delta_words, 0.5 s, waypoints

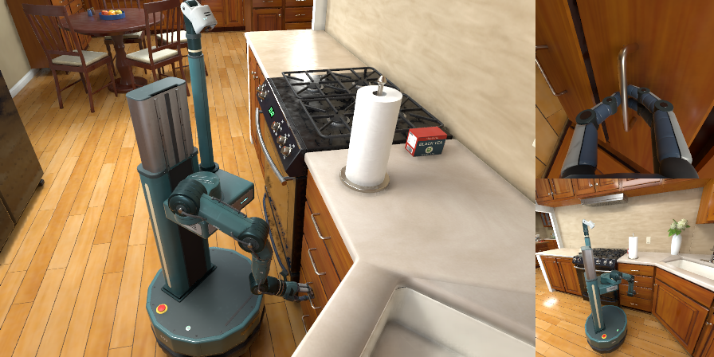R 161 1176 897, 85 51 14, 50 -86 8, 1, tips 0 -8 123, 10 7 123, -10 7 123. Camera 1612, 0 57 82, 100 0 0

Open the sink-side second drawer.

R left 38 near 6 close 1t500514493i500490495m500489495
